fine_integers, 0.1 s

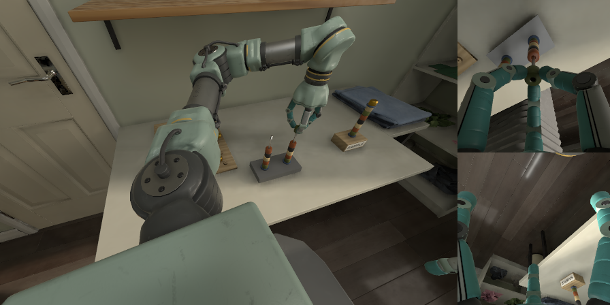R 450 -34 227, 0 0 -100, 0 100 0, 142, tips 0 -82 147, 71 41 147, -71 41 147. L 440 407 202, 0 0 -100, 99 -15 0, 18, tips 0 16 146, 15 -9 146, -14 -8 146. Base. Head 67 46. Camera 56 77 550, 26 64 -72, 92 -38 0
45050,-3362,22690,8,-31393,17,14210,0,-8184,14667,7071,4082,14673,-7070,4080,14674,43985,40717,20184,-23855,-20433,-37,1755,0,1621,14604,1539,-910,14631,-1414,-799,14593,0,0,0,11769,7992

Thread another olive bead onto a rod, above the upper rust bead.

45062,-3362,22682,7,-31394,15,14210,0,-8180,14669,7068,4079,14675,-7068,4079,14675,44012,40716,19540,-23852,-20441,-31,220,0,907,14294,726,-292,14214,-677,-374,14250,0,3,1,11746,7987
